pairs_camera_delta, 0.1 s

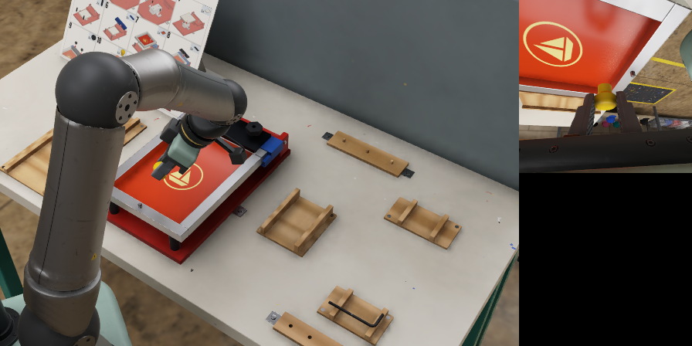R -184 -12 1381, -56 48 67, -22 70 -68, 26. Base. Camera 1121, 0 -70 -71

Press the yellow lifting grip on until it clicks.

position x=-35 y=+30 z=-13 rotation rx=+0.0 ry=-3.9 rz=-3.9 grip=-25 | base forward=+0 left=+0 turn_left=+0.0
